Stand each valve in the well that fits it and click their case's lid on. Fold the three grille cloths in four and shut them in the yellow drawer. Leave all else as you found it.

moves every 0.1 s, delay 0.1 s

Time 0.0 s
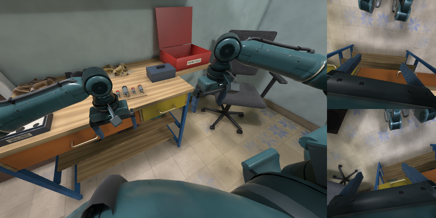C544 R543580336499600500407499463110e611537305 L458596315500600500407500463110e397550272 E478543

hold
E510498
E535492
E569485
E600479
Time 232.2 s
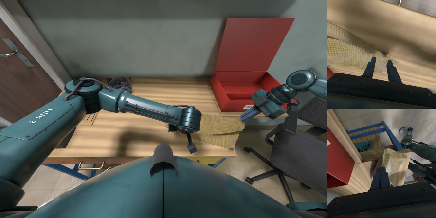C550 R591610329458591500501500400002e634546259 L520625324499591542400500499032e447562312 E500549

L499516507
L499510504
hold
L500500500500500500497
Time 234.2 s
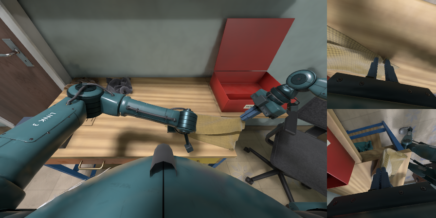C550 R591610329458591500501500400002e634546258 L519631327500591542400500499018e447564311 E500549

L500500500
L500500500500500500494
hold
hold
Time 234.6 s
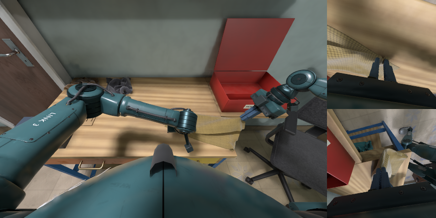C550 R591610329458591500501500400002e634546259 L520631327500591542400500499012e447564311 E500549

hold
L500500500500500500496
hold
hold
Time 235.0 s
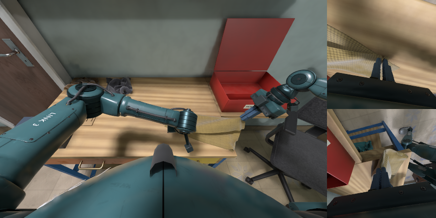C550 R591610329458591500501500400002e634546259 L520631327500591542400500499005e447564311 E500549

hold
L500500500500500500495
hold
hold
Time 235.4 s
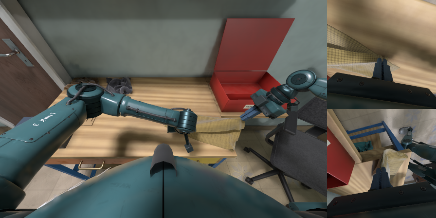C550 R591610329458591500501500400002e634546258 L520631327500591542400500499002e447564311 E500549

hold
hold
hold
hold
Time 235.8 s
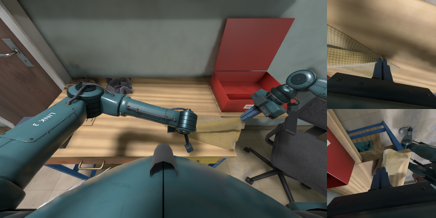C550 R591610329458591500501500400002e634546258 L520631327500591542400500499002e447564311 E500549

hold
hold
hold
hold
R497500500 L499499500
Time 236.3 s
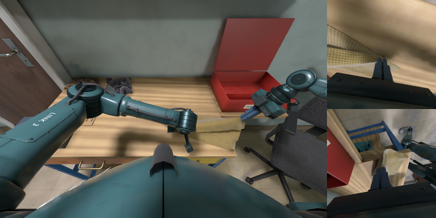C550 R591610329458591500501500400002e634546258 L520631327500591542400500499002e447564311 E500549

R492500499 L496497500
R482501498 L490493500
R472501496 L483490499e484490503
R460502495 L473490498
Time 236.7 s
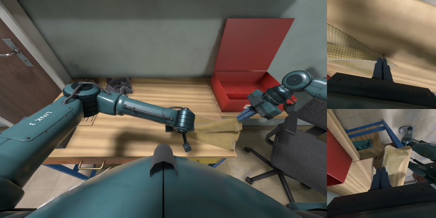C550 R583610328458591500501500400002e633547260 L515628326500591542400500499002e442562312 E500549

R451502494 L465492497
R446503493e492502521 L459494497
R446505494e489501526 L457497497
R450509498 L456499497
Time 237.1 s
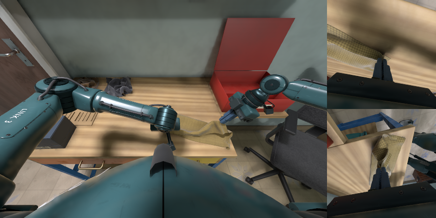C550 R561612326458591500501500400002e630548269 L499625325500591542400501499002e426559310 E500549

R457514504 L455499497
R467521513 L456499498e459490485
R478527521 L461499501
R487528523 L468500504
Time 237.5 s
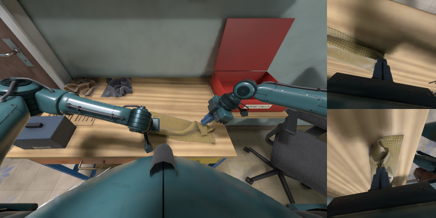C550 R546621331458591499501500400002e622553282 L480625324500591542400500499002e408555304 E500549

R494523520 L476500506
R497515514 L486499506
R499508507 L493499504
R500503503
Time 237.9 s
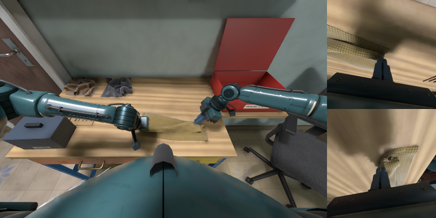C550 R544628337457590499501500400002e617556286 L473624326500591542400500499002e401554300 E500549

hold
hold
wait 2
R500500500500500500510
R500500500500500500507
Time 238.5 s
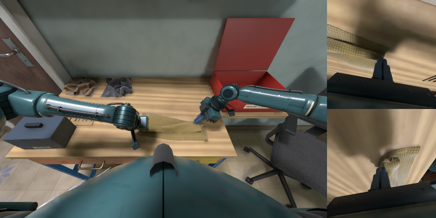C550 R544628337458591500501500400007e617556286 L473624327500591542400500499002e401554300 E500549

hold
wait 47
R500500500500500500508
hold
hold
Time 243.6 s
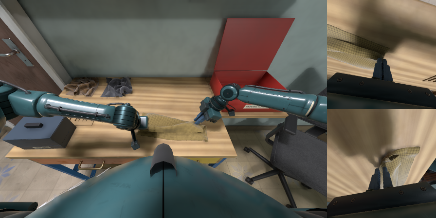C550 R544628337458591500501500400016e617556286 L473624327500591542400500499002e401554300 E500549

hold
R500500500500500500508
hold
hold
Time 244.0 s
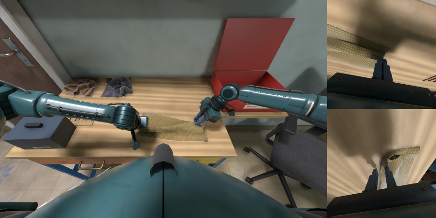C550 R544628337458591500501500400024e617556286 L473624327500591542400500499002e401554300 E500549

hold
R500500500500500500506
hold
hold
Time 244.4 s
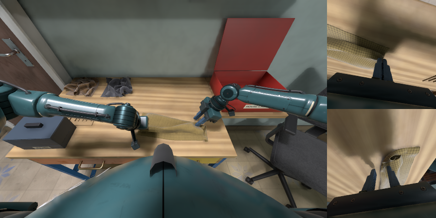C550 R544628337458591500501500400030e617556286 L473624327500591542400500499002e401554300 E500549

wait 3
R501496500
R502491500500501500500
R502484499500504500500
R503480499500507500500e506489495
R503480498500511500500e508486493
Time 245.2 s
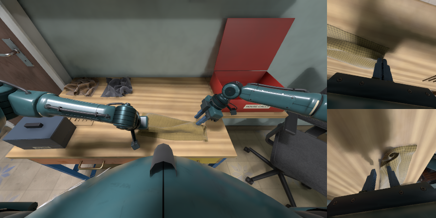C550 R545623337458591501497500400030e619553285 L473624327500591542400500499002e401554300 E500549

R502484498500515500500e508491491
R501489497500517500500e507495491
R501493497500518500500
R501495496500519500500 L500501500
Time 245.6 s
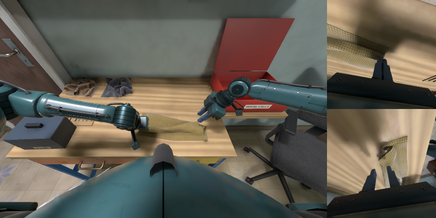C550 R545617336459591511475500403030e623551281 L473625327500591542400500499002e401554300 E500549

R501494496500519500500
R501495496500519500500
R501496497500519500500
R500498496500519500500
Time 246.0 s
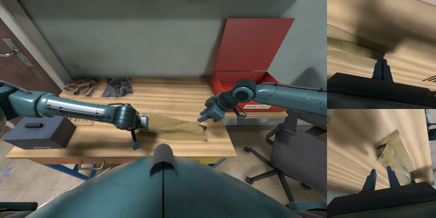C550 R546615334464591522448501414030e625550278 L473625327500591542400500499002e401554300 E500549

R499499494499519500500
R499500493499519500500
R498501494500520500500
R498502493500520500500e498500504
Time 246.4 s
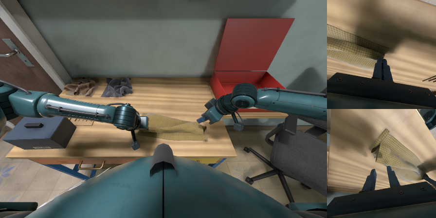C550 R546614332472591531426500433030e625551278 L473625327500591542400500499002e401554300 E500549

R498503492500519500500e495503506
R498502493500519500500e496505506
R498503493500519500500e494505508
R498504492500519500500
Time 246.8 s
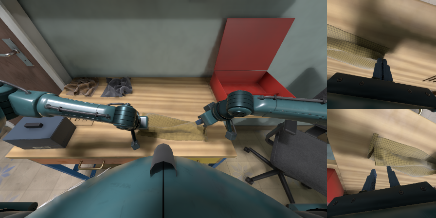C550 R545615329482591538410500457030e623552281 L473624327500591542400500499002e401554300 E500549

R497504492500519500500
R497506493500519500500
R497508494500517500500
R497508495500515500500
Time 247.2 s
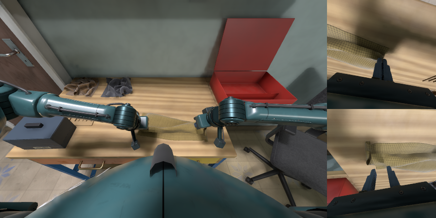C550 R543618326493591542401500483030e618556285 L473625327500591542400500499002e401554300 E500549

R498507497500512500500
R499505498500507500500
R500503499500503500500
hold
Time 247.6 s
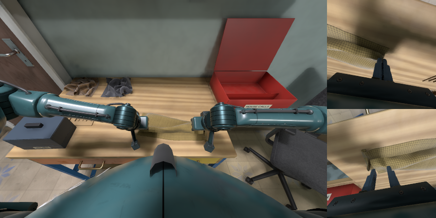C550 R543620324499590543400500498030e616559287 L473625327500591542400500499002e401554300 E500549

hold
hold
R501510500
R503520501
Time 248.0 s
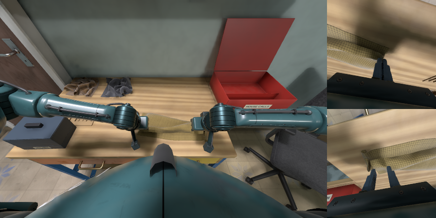C550 R543622324500591542400500499030e616560287 L473625327500591542400500499002e401554300 E500549

R503525503
R502522504
R500513503
hold
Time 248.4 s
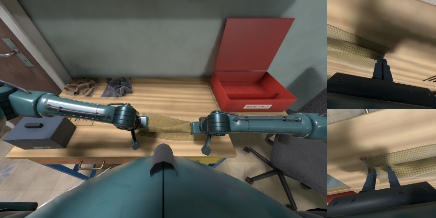C550 R544631325500591542400500498030e615564286 L473625327500591542400500499002e401554300 E500549

hold
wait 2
R500502500500501500493
hold
hold
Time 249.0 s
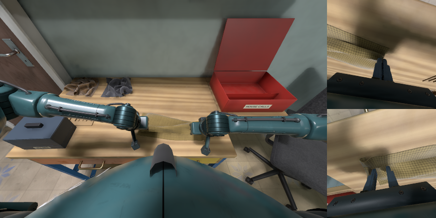C550 R544631326500590543400501499024e615564286 L473625327500591542400500499002e401554300 E500549

hold
R500501499499500500494
Re501496502
R500502500
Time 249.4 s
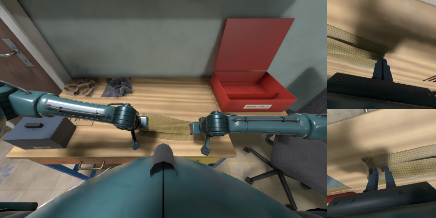C550 R544631326500591542400501499018e615563287 L473625327500591542400500499002e401554300 E500549

hold
hold
R500501500500500501493
hold
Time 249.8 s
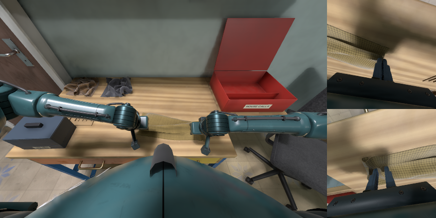C550 R544630326500590543400500499012e615563287 L473624327500591542400500499002e401554300 E500549

hold
hold
R501502500499500499496
hold
R501501500500500500500
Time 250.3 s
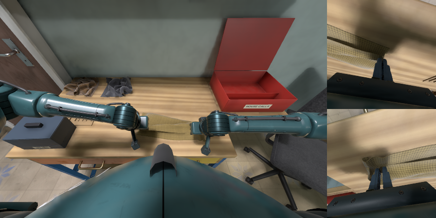C550 R544630326500591542400500499007e615563287 L473624327500591542400501499002e401554300 E500549

hold
hold
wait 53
R501498500 L499498500
R501493500 L500495500
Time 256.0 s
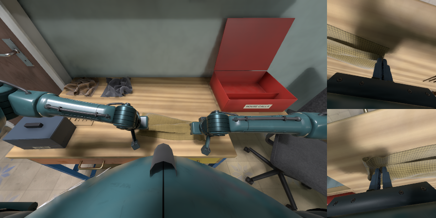C550 R544630326499590543400500499007e615563287 L473624327500591542400501499002e401554300 E500549

R501484500 L501490501
R500478500500500499495 L501487500
R500476501 L501485500e501489502
R499477501 L501486500
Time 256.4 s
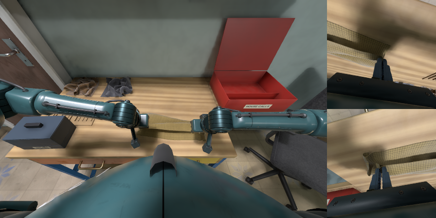C550 R543623325499591542400500498006e616559287 L473620326500591542400500499002e401551300 E500549

R500482501 L502490500
R499488501 L501493500
R500494500
L500499500
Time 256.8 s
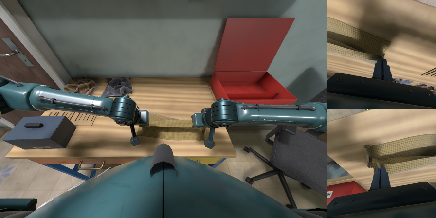C550 R543616326500591542400500499002e616557288 L474616327500591542400500499002e401549300 E500549

hold
hold
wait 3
R500497500 L499497500
R500492501 L499492500
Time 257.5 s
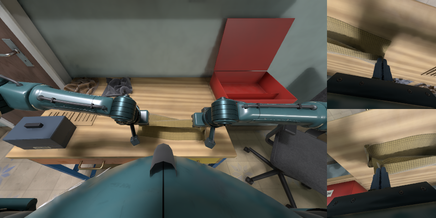C550 R543616326500591542400500499002e616557288 L474615327500591542400500499002e401549300 E500549

R499481501 L498481499
R499471500 L498470499
R498459499e499478505 L497458498e495476497
R497451500 L496451498e494471495
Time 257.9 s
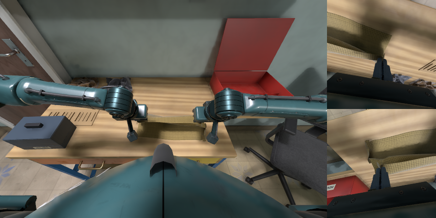C550 R542603326499590543400500499002e616551289 L473603326500591542400501499002e399542299 E500549

R497451500498501499500 L495451498499500501500e494471494
R497455500497500499500 L496455499497500501500
R498463502496500499500 L496463500496500501500
R498470502495501500500 L496469500495500500500
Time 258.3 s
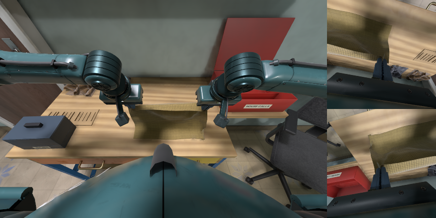C550 R541583326500592539400500499002e614541292 L472583326499592539400500499002e397531297 E500549

R498475501494500500500 L497474501494500500500
R498477501494500499500 L497477501494500500500
R498478502494500499500 L497478501494500500500
R498478502494500500500 L497478501493500501500
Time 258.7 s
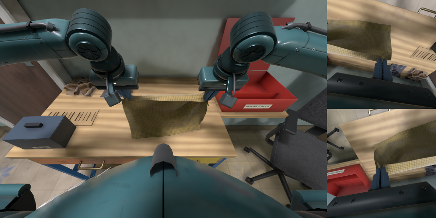C550 R539573326499595530400500498002e611536294 L470572326500595531400501499002e396527296 E500549

R498478502494501500500 L497478501493500501500
R499478502494501499500e492486505 L497478501494500500500
R498479501493500499500e493485504 L497478501494500500500
R498480501494500499500e492483503 L497479501494500501500
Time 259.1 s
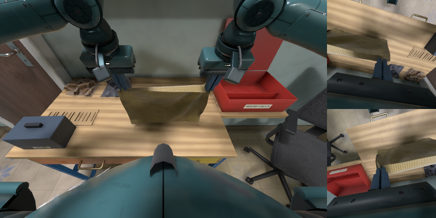C550 R538563327499598521400500499002e608530296 L469563326500598521400501499002e398523295 E500549

R499483501495500499500e494483501 L497483501495500501500
R500487501496500500500e496485499 L498487501496500500500
R500492501e497490499 L499492501
R500496501e498493499 L499496501
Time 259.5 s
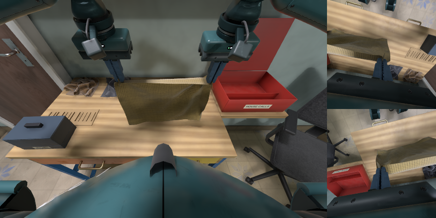C550 R538557327499599515400500498002e606525296 L469557327500599515400501499002e399521296 E500549

R501499501500501499500e500496499
Re501498499 L499500500
hold
R501501501500500500500
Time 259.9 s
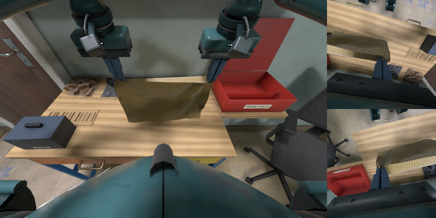C550 R538556327500599515400500499002e606523296 L469556327500599515400500499002e399521296 E500549

hold
hold
R501501500
hold
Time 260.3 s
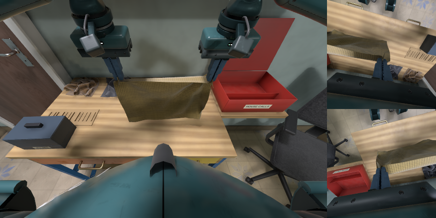C550 R538556327499599515400500499002e606523296 L469556327500599515400500499002e399521296 E500549

hold
hold
hold
hold
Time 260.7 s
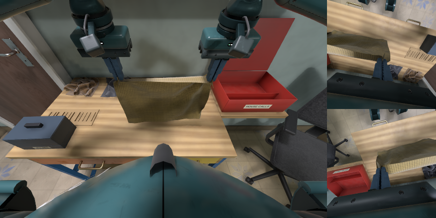C550 R538556327499599515400500499002e606523296 L469556327500599515400500499002e399521296 E500549

hold
hold
hold
hold
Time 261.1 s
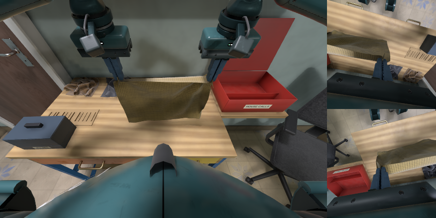C550 R538556327499599515400500499002e606523296 L469556327500599515400500499002e399521296 E500549

hold
R501502497499500499500 L499501497499499501500
R501502493498500499500 L499501493497499501500
R501502484495500499500e503495496 L500501484494500500500
R502503475491501500500e505491493 L500502474491500500500
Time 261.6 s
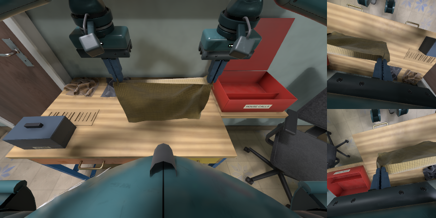C550 R538557324500599511400500498002e606522295 L469556323500599511400500499002e399521296 E500549

R502503467489501500500e506494493 L499503467489500501500
R502504464488500499500e504498496 L500504464488500501500
R502504463487500499500 L500504463488500500500
R502503463487501499500 L499503463488500500500
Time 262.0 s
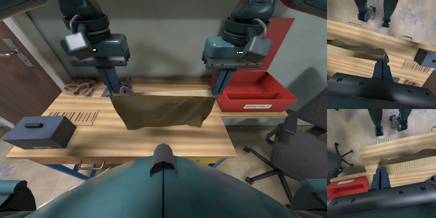C550 R538558309500600494400500499002e608521293 L469558309500600494400500499002e398521295 E500549

R502504463489500499500 L499503463489500500500e496500496
R502504464491500499500 L499504463491500501500e496499496
R502505465494500500500 L499505464494500501500e496499496
R502507467 L499507467e495499496
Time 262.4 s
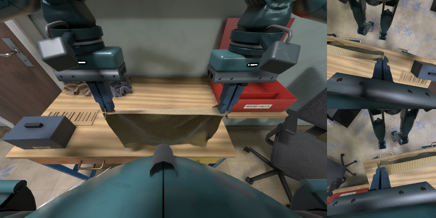C550 R538559294500598481400499499002e610521291 L469559293500598482400500499002e396521293 E500549

R502513474499500499500 L499512474498500500500
R501519481 L499519481
R501526490 L499527490
R502531496 L499531496500500501500
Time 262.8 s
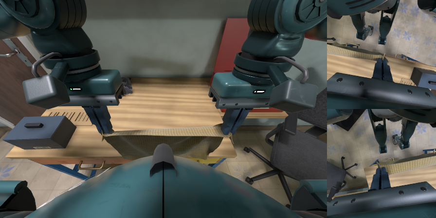C549 R538566285500598480400500499002e612524291 L469566285501598480400501499002e394524293 E500549

R502531498 L499531498
R501528499 L499528499
R501520500 L499520500
R501512500500500500500 L499512500
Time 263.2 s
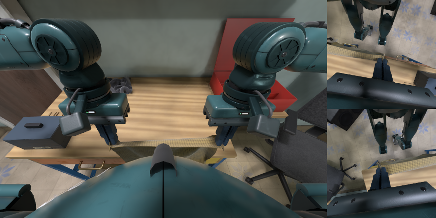C550 R538577285500598480400500499002e612530292 L469577284501598480400500499002e394529294 E500549

R501506499
hold
hold
hold
